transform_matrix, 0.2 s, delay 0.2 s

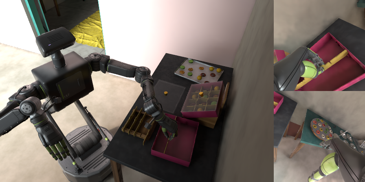R 424 -251 238, 0 0 -100, 100 0 0, 96, tips 15 -12 123, 21 106 124, 4 106 125, -13 107 122, -28 104 102. L 667 235 65, 4 5 -100, -92 -38 -6, 0, tips 15 -40 124, 24 -54 126, 6 -53 126, -10 -43 56, -22 -42 51. Base. Camera 1036 -340 1053, -53 49 -69, 69 73 -2
right matrix: 0.001 1.000 -0.003 0.424 1.000 -0.001 0.002 -0.251 0.002 -0.003 -1.000 0.238; gripper: 0.096; thumb: 0.015 -0.012 0.123; index: 0.021 0.106 0.124; middle: 0.004 0.106 0.125; ring: -0.013 0.107 0.122; little: -0.028 0.104 0.102
left matrix: 0.383 -0.923 0.042 0.667 -0.923 -0.381 0.052 0.235 -0.032 -0.059 -0.998 0.065; gripper: 0.000; thumb: 0.015 -0.040 0.124; index: 0.024 -0.054 0.126; middle: 0.006 -0.053 0.126; ring: -0.010 -0.043 0.056; little: -0.022 -0.042 0.051
base: 0.000 0.000 0.000

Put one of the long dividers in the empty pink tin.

right matrix: 0.001 1.000 -0.002 0.424 1.000 -0.001 0.002 -0.251 0.002 -0.002 -1.000 0.238
left matrix: 0.383 -0.923 0.040 0.667 -0.923 -0.380 0.061 0.235 -0.041 -0.060 -0.997 0.050; thumb: 0.017 -0.052 0.120; index: 0.022 -0.049 0.123; middle: 0.006 -0.048 0.122; ring: -0.011 -0.043 0.055; little: -0.021 -0.041 0.052
